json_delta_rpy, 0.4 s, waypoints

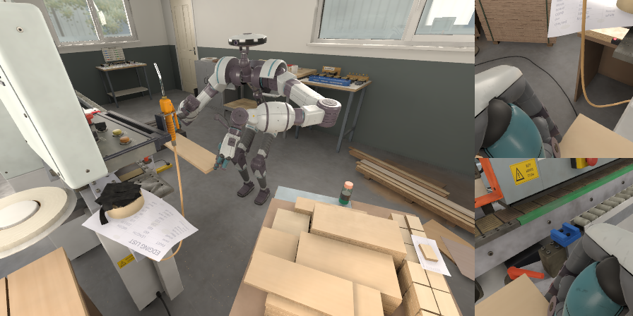R 709 -185 899, 58 33 -75, 48 -88 -2, 0, tips 30 55 100, 26 61 154, 8 55 93. L 803 272 895, 21 -43 -88, -75 -65 14, 0, tips 30 -55 100, 25 -63 155, 9 -55 93. Base. Camera 1431 858 1461, -69 -51 -52, -58 81 -3

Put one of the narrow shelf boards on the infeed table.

{"right": {"position": {"x": 63.8, "y": -2.1, "z": 58.7}, "rotation": {"roll": 0.5, "pitch": 0.0, "yaw": 1.7}, "thumb": {"thumb_x": 0.5, "thumb_y": 0.9, "thumb_z": 0.4}, "index": {"index_x": 7.5, "index_y": -32.9, "index_z": -18.1}, "middle": {"middle_x": 0.0, "middle_y": 0.0, "middle_z": -0.1}}, "left": {"position": {"x": 51.0, "y": -34.2, "z": 59.3}, "rotation": {"roll": -1.0, "pitch": 0.3, "yaw": -1.6}, "thumb": {"thumb_x": 0.0, "thumb_y": -0.2, "thumb_z": 0.0}, "index": {"index_x": 7.9, "index_y": 35.6, "index_z": -19.1}, "middle": {"middle_x": 0.0, "middle_y": 0.8, "middle_z": 0.7}}}
